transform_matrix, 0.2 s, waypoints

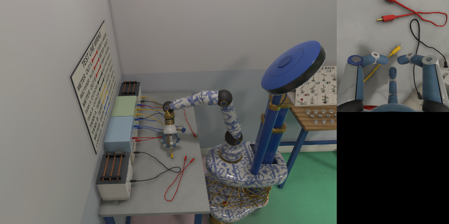R 463 90 43, -3 52 -85, 84 48 26, 23, tips 0 -20 133, 17 10 133, -17 10 133. Base. Camera 459 1096 1134, 1 -78 -63, -100 1 -3
matrix: -0.549 0.835 -0.029 0.463 0.706 0.482 0.519 0.090 0.448 0.264 -0.854 0.043; gripper: 0.023; thumb: 0.000 -0.020 0.133; index: 0.017 0.010 0.133; middle: -0.017 0.010 0.133
base: 0.000 0.000 0.000

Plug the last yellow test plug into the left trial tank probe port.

matrix: -0.551 0.834 -0.034 0.463 0.706 0.487 0.514 0.090 0.445 0.259 -0.857 0.042; gripper: 0.024; thumb: 0.000 -0.019 0.133; index: 0.017 0.009 0.132; middle: -0.017 0.010 0.132
